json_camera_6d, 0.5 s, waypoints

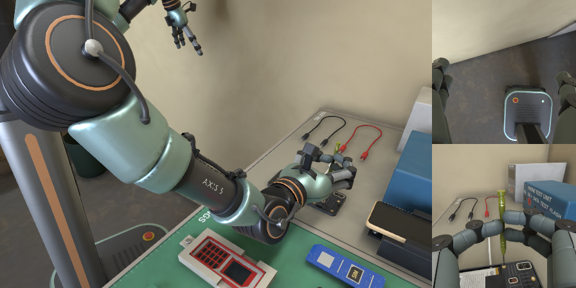R 238 30 573, 74 -34 59, 68 36 -64, 0, tips 0 -10 130, 12 7 131, -12 6 131. L -98 -358 1064, 31 69 65, 54 44 -72, 126, tips 0 75 145, 12 -74 147, -12 -74 147. Base. Camera 398, 0 -86 -51
{"right": {"position": [0.238, 0.030, 0.573], "rotation": [-0.005, -0.869, -0.494, 0.677, 0.360, -0.641], "gripper": 0.000, "thumb": [0.000, -0.010, 0.130], "index": [0.012, 0.007, 0.131], "middle": [-0.012, 0.006, 0.131]}, "left": {"position": [-0.098, -0.358, 1.064], "rotation": [0.782, -0.573, 0.243, 0.542, 0.435, -0.719], "gripper": 0.126, "thumb": [0.000, 0.075, 0.145], "index": [0.012, -0.074, 0.147], "middle": [-0.012, -0.074, 0.147]}, "base": [0.000, 0.000, 0.000]}

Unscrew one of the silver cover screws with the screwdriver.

{"right": {"position": [0.240, 0.025, 0.567], "rotation": [0.002, -0.869, -0.495, 0.546, 0.416, -0.727], "gripper": 0.000, "thumb": [0.000, 0.006, 0.121], "index": [0.012, -0.012, 0.116], "middle": [-0.012, -0.013, 0.113]}, "left": {"position": [-0.098, -0.358, 1.065], "rotation": [0.783, -0.573, 0.243, 0.542, 0.435, -0.719], "gripper": 0.126, "thumb": [0.000, 0.075, 0.145], "index": [0.012, -0.074, 0.147], "middle": [-0.012, -0.074, 0.147]}, "base": [0.000, 0.000, 0.000]}
